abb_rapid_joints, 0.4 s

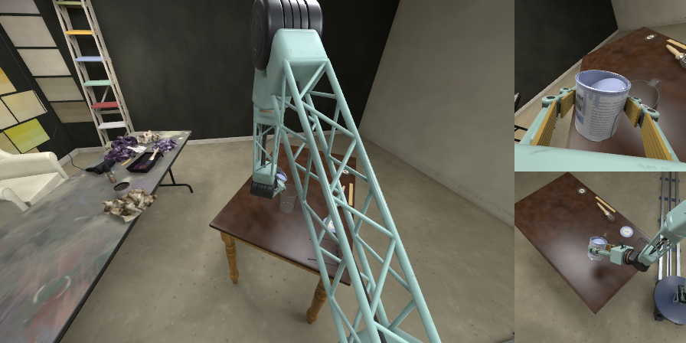R joints -6 44 131 34 -55 33, 864 -70 990, 78 -38 -50, -62 -59 -52, 104. Torso joints 156. Camera 67 192 1604, 81 -17 -56, -20 -98 0
MoveAbsJ [-5.7,43.6,130.6,33.5,-55.0,32.9], vmax, fine, tool0;
g_MoveTo 104.5;
Set_torso [155.6];

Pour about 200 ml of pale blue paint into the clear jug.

MoveAbsJ [-1.4,41.4,131.7,21.9,-50.3,47.0], vmax, fine, tool0;
g_MoveTo 95.3;
